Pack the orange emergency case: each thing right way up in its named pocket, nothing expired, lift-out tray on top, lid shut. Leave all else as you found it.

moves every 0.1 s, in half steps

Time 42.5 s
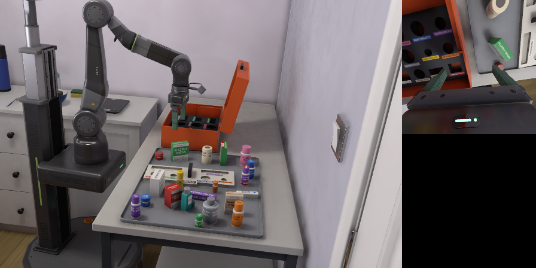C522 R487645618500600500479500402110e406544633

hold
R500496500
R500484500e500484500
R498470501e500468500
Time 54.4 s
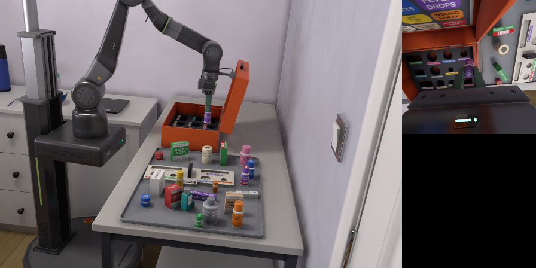C522 R515633626500600500489500401021e437523636

R515566538
R505558518
R500546504
R497532499
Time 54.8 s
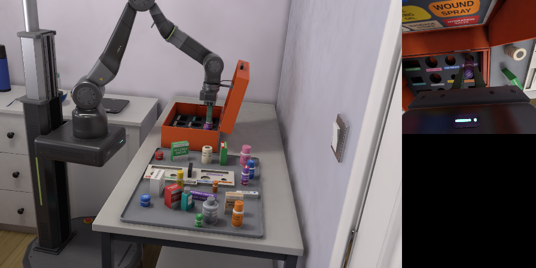C522 R517645630500600500489500401021e445527639

R497516499
hold
hold
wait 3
R498498497
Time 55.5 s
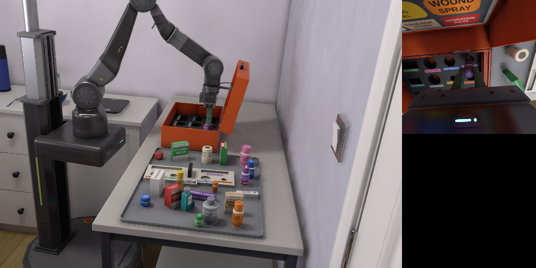C522 R517646630500600500489500401021e446528639

hold
hold
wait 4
R499508498
R499516498
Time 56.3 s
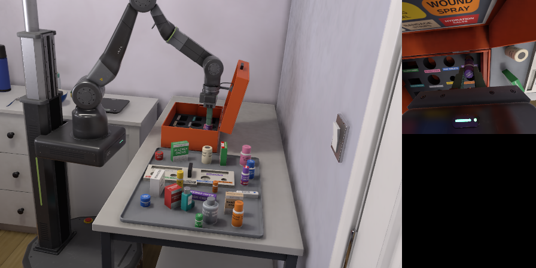C522 R517647630500600500489500401021e447528639

R499518498
R499516498
R499516498
R497518499
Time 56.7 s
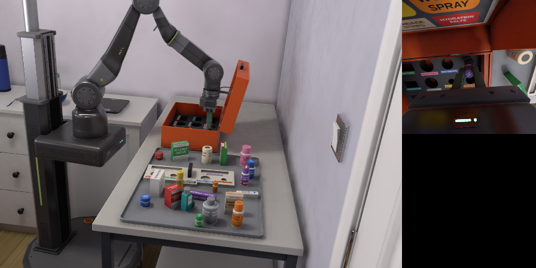C522 R517651629500600500489500401021e450530639

R498522501
R498528501
R500530500
R497524499
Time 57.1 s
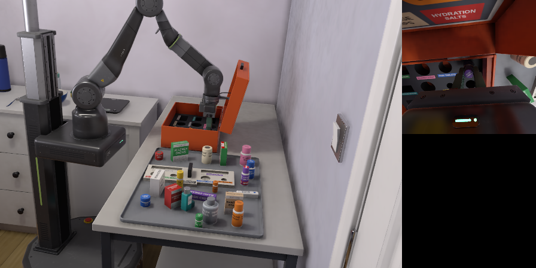C522 R518657629500600500489500401021e453532639

R497514499
hold
hold
R497498499500500500510
R497498499500498500507
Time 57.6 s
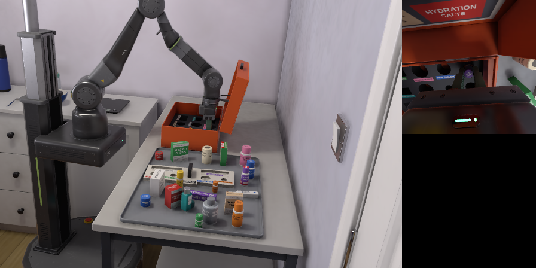C522 R517659629500600500489500401021e454533639

hold
hold
hold
hold
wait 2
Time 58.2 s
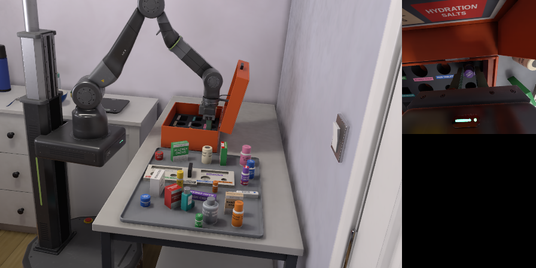C522 R517659629500600500490500401028e454533639

R497480499
R496456498499500498516
R490430487499498498500
R481416471500494500500
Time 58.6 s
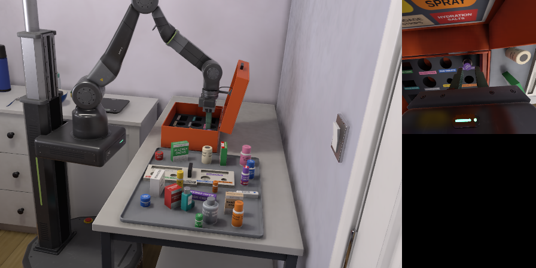C522 R516648628501600500491500400029e448529638

R466428444500492500500
R453454421500492500500
R451478406501492502500
R464490401500490500500
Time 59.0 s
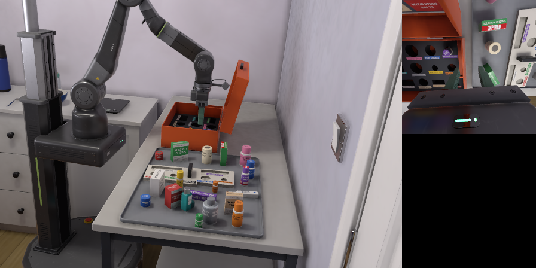C522 R507639610501600501497501400044e438523632

R498498400498490501500
R532500403498492501500
R563500413498492501500
R579500425500492500500
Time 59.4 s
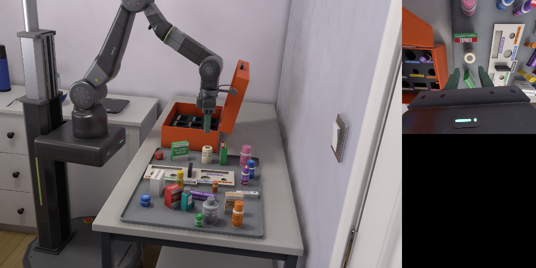C522 R516639590500600500504500400044e444527623

R587500434500494500500
R589500438499496498500
R590500440497494499500
R590504440499494498500
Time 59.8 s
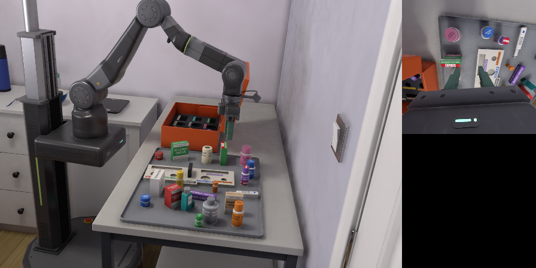C522 R536639577500600500509500400044e459538615

R588510441499494498500
R583518444499494498500
R567528455499492498500
R548536468499492498500
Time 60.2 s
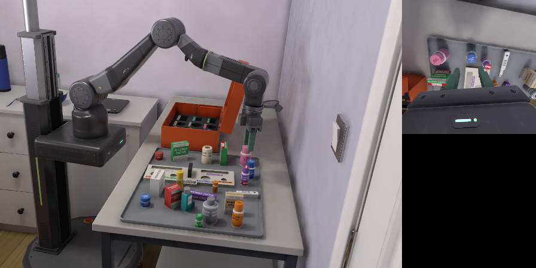C522 R552644566500600500514500401044e474554608

R525534483499494498500
R507530496
R498516501
hold
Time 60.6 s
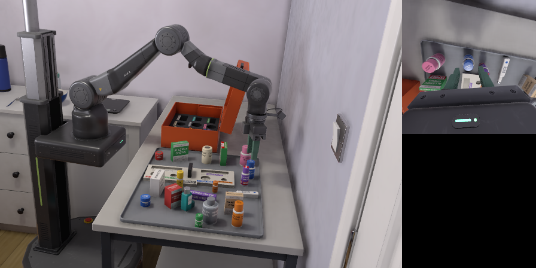C522 R554650564500600500515500401044e477560606

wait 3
R498498504
hold
R499498503
hold
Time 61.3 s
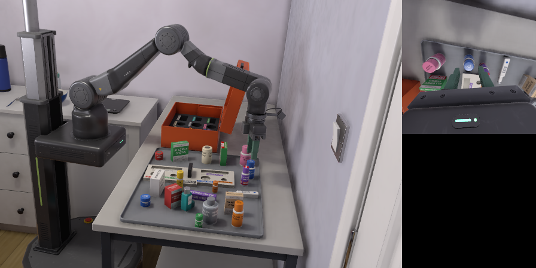C522 R554650564501600500515500401044e477559606

hold
hold
R498512501
R498526501
R497534502
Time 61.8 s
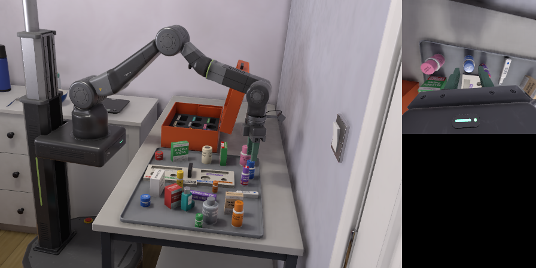C522 R554653564501600500515500401044e478560606

R497534502
R498530501
R501522502
R498512501
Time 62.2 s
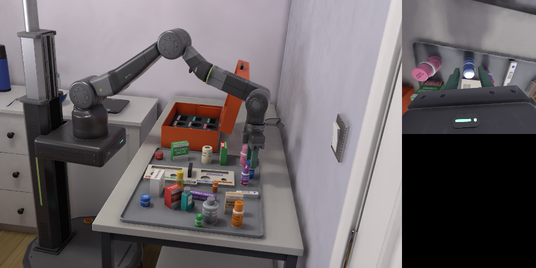C522 R555659565501600500515500401044e480563606

hold
hold
R498498501500500500496
hold
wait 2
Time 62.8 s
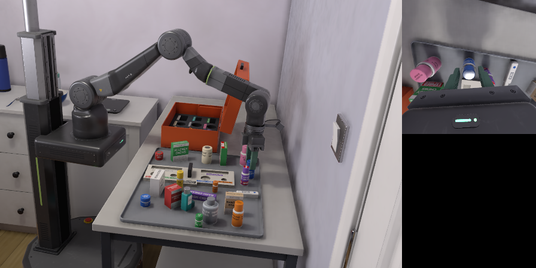C522 R554660565500600500515500401044e480563605

hold
R498498501500500500496
hold
R498498501500500500496
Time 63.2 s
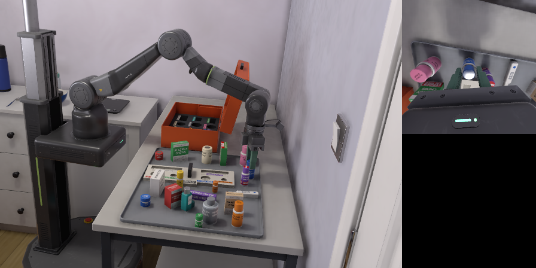C522 R554660565500600500515500401036e480563605

hold
R498498501500500500496
hold
R498498501500500500496
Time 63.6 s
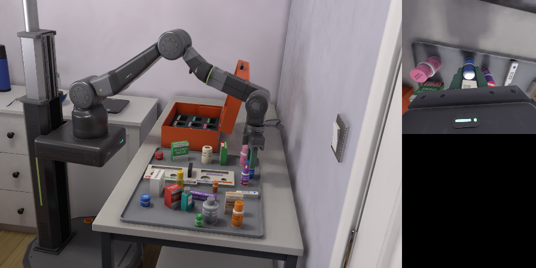C522 R554660565500600500515500401028e480563605

hold
hold
R498498501500500500506
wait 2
R498478501
R498456504
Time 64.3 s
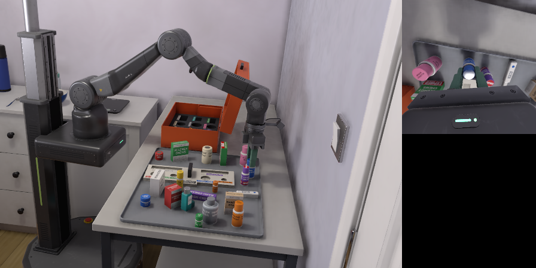C522 R554657564500600500515500401027e479563605

R492426507
R485408513
R470404528
R454416545
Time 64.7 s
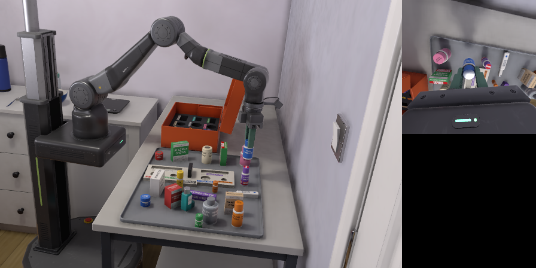C522 R550639569501600500515500401027e473553609

R440434560
R430452567
R426468572
R422480574
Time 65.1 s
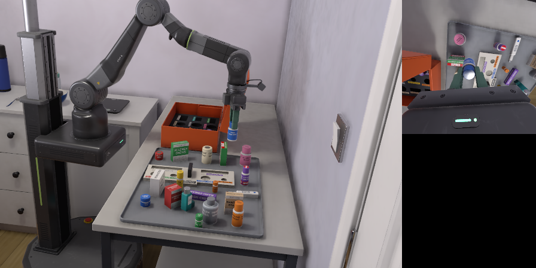C522 R535630583501600500515500401027e459537617

R422492577
R423496578
R426498581
R434498586
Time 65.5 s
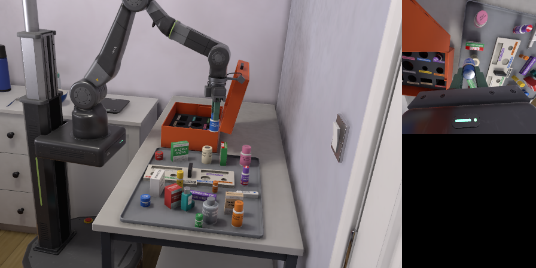C522 R519629600501600500515500401027e444526626

R445498593
R460498599
R480500603
R502500605
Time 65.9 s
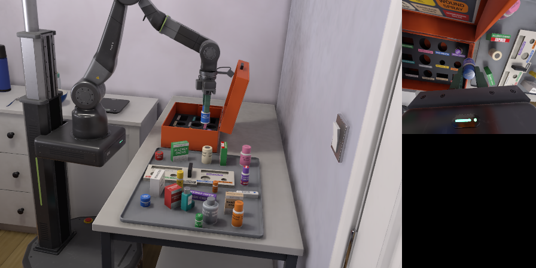C522 R513629622500600500515500401027e435522634

R518506605
R525514601
R524534587
R522550570
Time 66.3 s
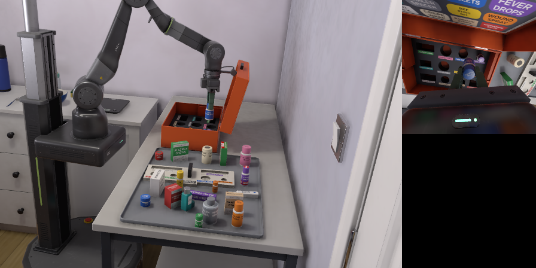C522 R518635642500600500515500401027e439524642

R513556543
R504552519
R498542504
R497530499
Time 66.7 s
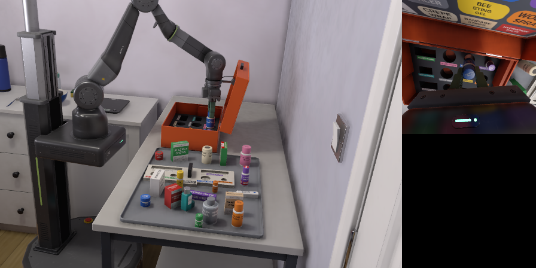C522 R519645647500600500515500401027e446528646

R499516498
hold
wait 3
R497498499
R496498498
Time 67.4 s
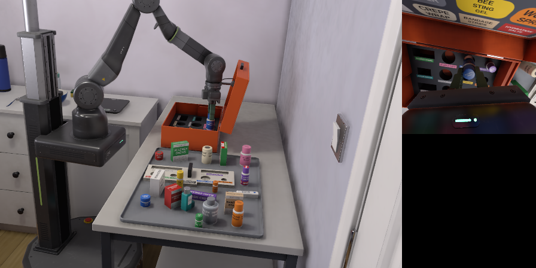C522 R519647646500600500515500401027e448529646

hold
hold
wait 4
R499506498
R500514500
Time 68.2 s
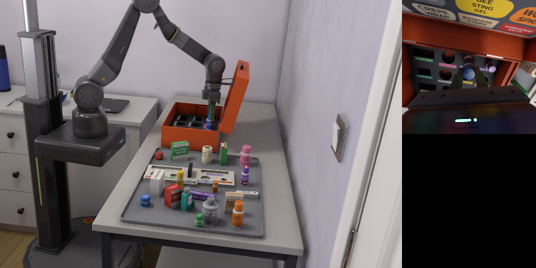C522 R519647646500600500515500401027e448529646

R500518500
R499516498
R497516499
R497516499
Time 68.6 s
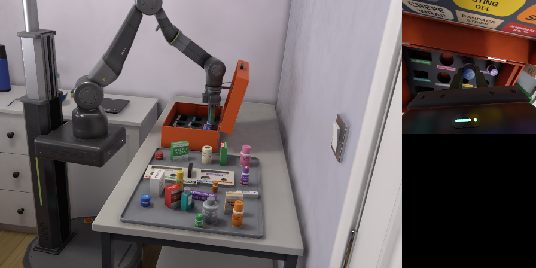C522 R520651646500600500515500401027e451531647

R497522499
R497528499
R497528499
R500522500
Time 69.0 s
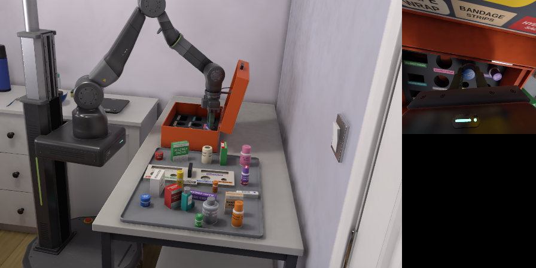C522 R520657646500600500515500401027e454533647

R497512499
hold
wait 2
R499498498500500500510
R499498498500500500507
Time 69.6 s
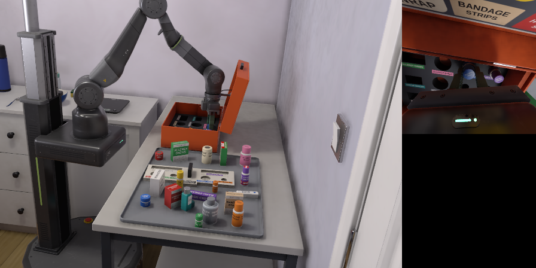C522 R520659646500600500515500401027e455534648

hold
hold
hold
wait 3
R498480501
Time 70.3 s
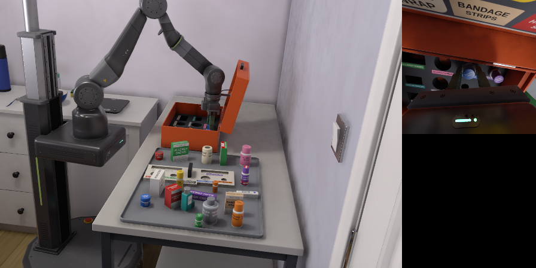C522 R520659646500600500515500401034e455534648

R498460497499500498503
R491442475
R486434451
R480446424
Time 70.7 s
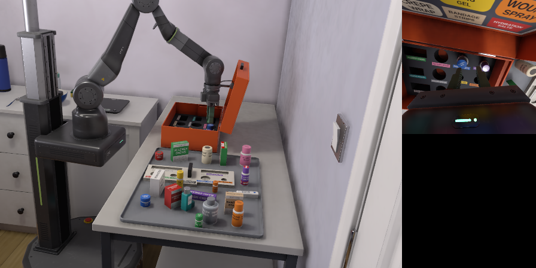C522 R518646639501600500515500401034e448529644

R477466407
R475482399
R474490397
R473496396
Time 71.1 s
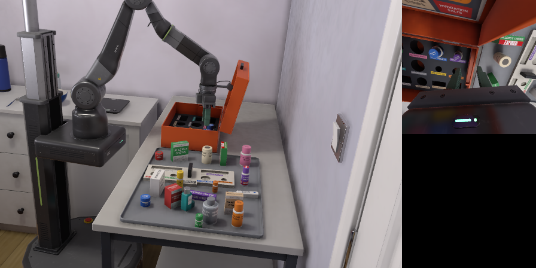C522 R513643618501600500515500401037e443526635

R473496396
R473498396
R472500398
R472500398
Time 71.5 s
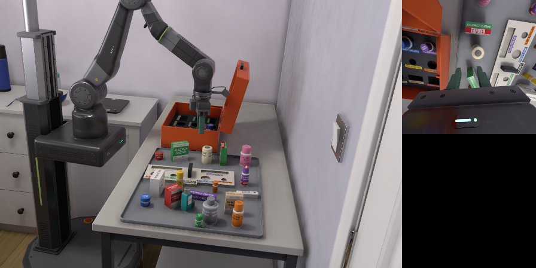C522 R507643595501600500515500401037e442525625

R474498397
R474498397
R474498397
R474500397
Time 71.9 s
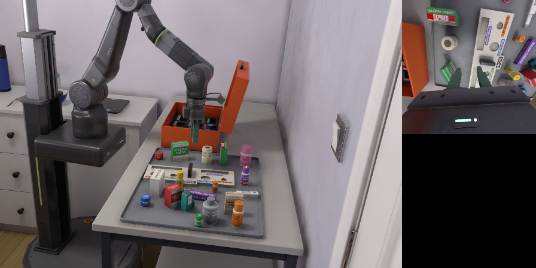C522 R502643573501600500515500401037e442527615

R474500397
R475500399
R473500400
R473502400
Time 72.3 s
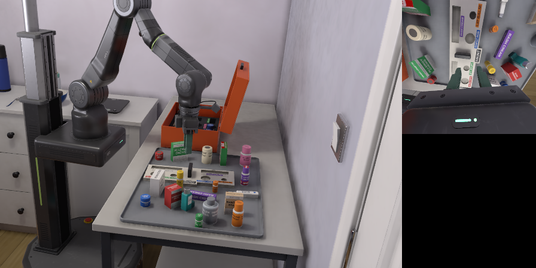C522 R497643551501600500516500401037e442530604

R475504404
R480510420
R483516438
R490520466
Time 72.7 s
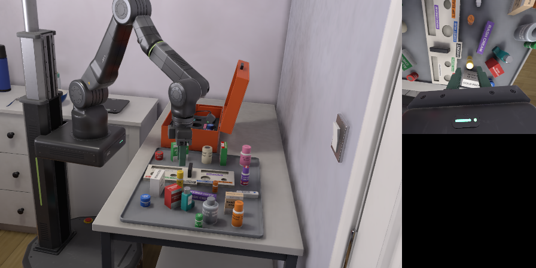C522 R493646534501600500515500401037e444535594

R495522491
R499514503
R499504503500500500500
hold
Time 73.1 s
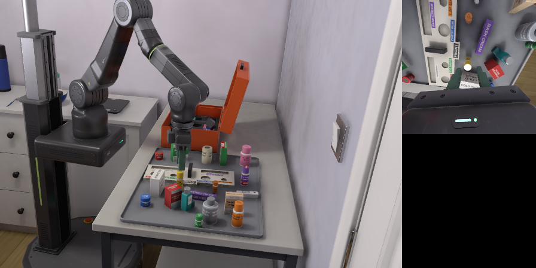C522 R493649534501600500516500401037e445536592

hold
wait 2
R499498505
R499498507
hold
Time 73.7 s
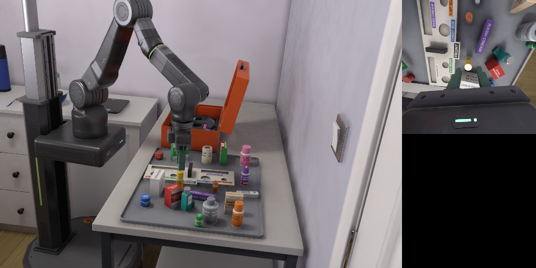C522 R493649534501600500516500401037e445536592

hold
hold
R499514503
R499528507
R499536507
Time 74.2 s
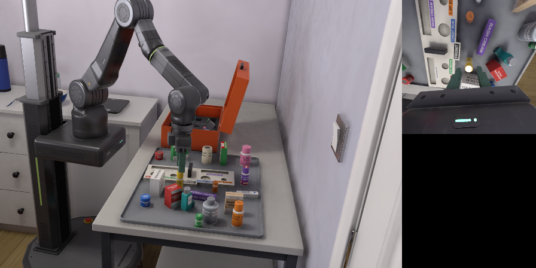C522 R493652535500600500515500401037e446537592

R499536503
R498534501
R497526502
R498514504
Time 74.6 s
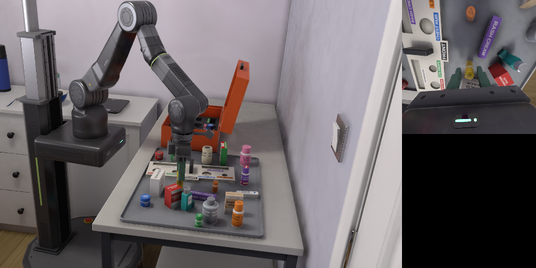C522 R493660535501600500516500401037e449540590

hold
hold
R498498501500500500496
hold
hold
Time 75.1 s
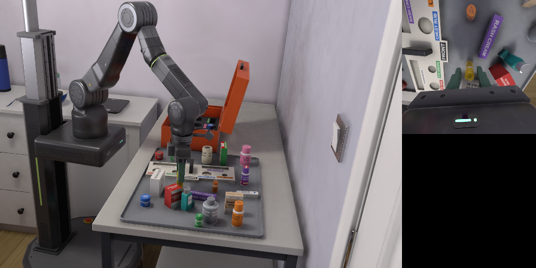C522 R493660535501600500516500401037e449540589

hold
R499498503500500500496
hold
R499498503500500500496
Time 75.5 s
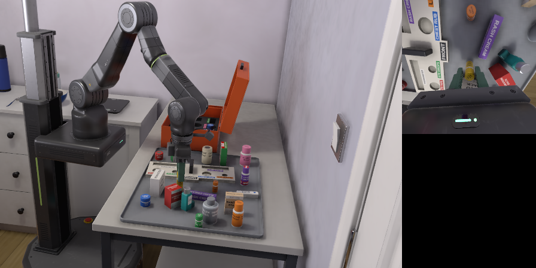C522 R493660535500600501515500401029e449540589

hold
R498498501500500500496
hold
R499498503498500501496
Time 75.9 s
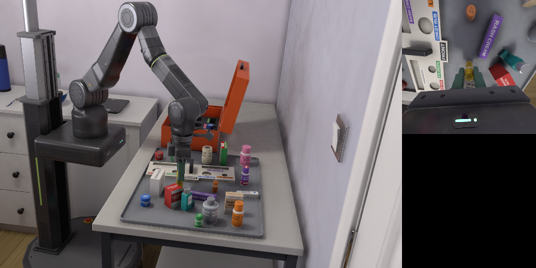C522 R493660535500600501516501401021e449540589

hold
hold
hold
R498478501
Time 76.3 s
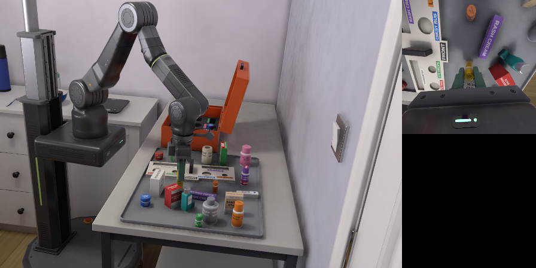C522 R493660535500600500515500401021e450540589

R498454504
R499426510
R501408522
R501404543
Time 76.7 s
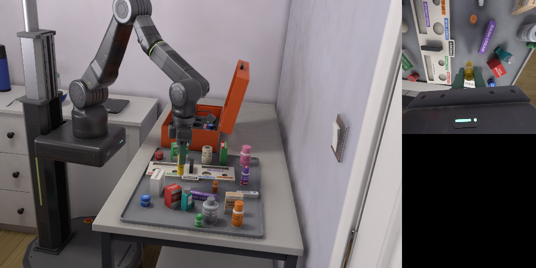C522 R493644538500600500516500401021e444534595

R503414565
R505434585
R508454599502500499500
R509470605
